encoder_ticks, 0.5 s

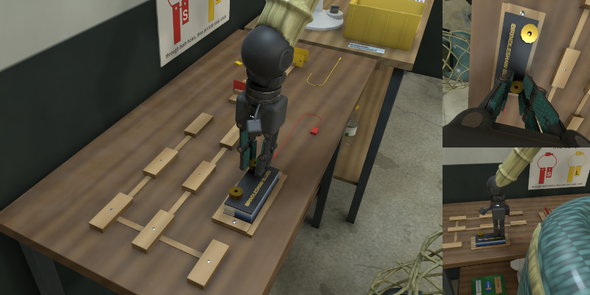R joints 138 -8 42 113 -39 -36 165, 555 152 62, 0 0 -100, 100 -7 0, 21. Torso joints 556. Camera 340 752 580, 35 -71 -61, -89 -46 3
3620,1958,2522,3336,1602,1640,3923,21,556

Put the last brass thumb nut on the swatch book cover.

3618,1960,2523,3336,1599,1639,3917,37,556
